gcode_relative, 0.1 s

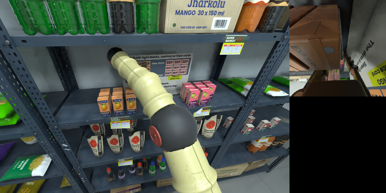R 634 47 35, 0 -59 -81, 100 0 -1, 45. Base. Head -10 32. Camera 66 178 393, 83 -15 -53, -17 -98 0

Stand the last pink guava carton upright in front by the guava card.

G91 G1 X-0.3 Y-0.2 Z3.0 A-1.0 B0.0 C0.0 S35.7
